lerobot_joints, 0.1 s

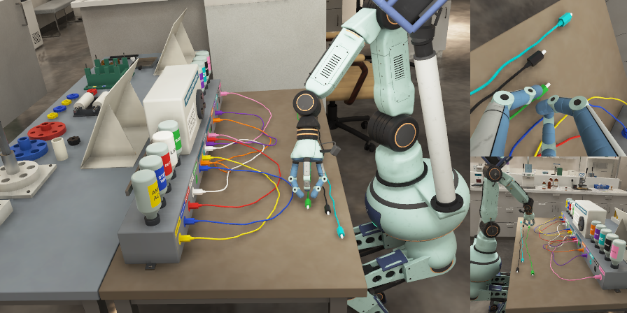R joints -18 -14 136 48 35 -38, 316 216 41, 14 55 -82, 94 18 29, 17, tips 0 -19 147, -10 -6 127, -16 9 147. Torso joints 12. Base. Camera 560 1313 767, -4 -88 -47, -99 9 -9
{"j1.pos": -17.5, "j2.pos": -14.0, "j3.pos": 136.5, "j4.pos": 48.3, "j5.pos": 34.6, "j6.pos": -37.6, "grip.pos": 12, "thumb_x.pos": 0.0, "thumb_y.pos": -19.5, "thumb_z.pos": 147.0, "index_x.pos": -9.7, "index_y.pos": -5.6, "index_z.pos": 127.1, "middle_x.pos": -16.3, "middle_y.pos": 9.4, "middle_z.pos": 146.6, "t1.pos": 11.9, "forward.pos": 0.0, "left.pos": 0.0, "turn_left.pos": 0.0}

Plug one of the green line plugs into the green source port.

{"j1.pos": -17.4, "j2.pos": -11.8, "j3.pos": 137.1, "j4.pos": 51.2, "j5.pos": 33.6, "j6.pos": -42.4, "grip.pos": 12, "thumb_x.pos": 0.0, "thumb_y.pos": -19.3, "thumb_z.pos": 147.0, "index_x.pos": -9.9, "index_y.pos": -5.7, "index_z.pos": 126.9, "middle_x.pos": -16.3, "middle_y.pos": 9.5, "middle_z.pos": 146.7, "t1.pos": 11.9, "forward.pos": 0.1, "left.pos": 0.0, "turn_left.pos": 0.0}
